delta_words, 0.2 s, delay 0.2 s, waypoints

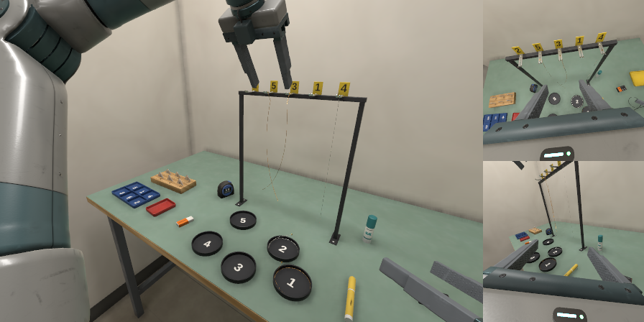R 303 316 278, -31 17 93, 91 32 25, 128. L 71 21 568, 35 80 50, 82 0 -57, 80. Head 38 22. Camera 518, 0 38 93, 100 0 0

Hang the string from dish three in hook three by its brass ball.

done
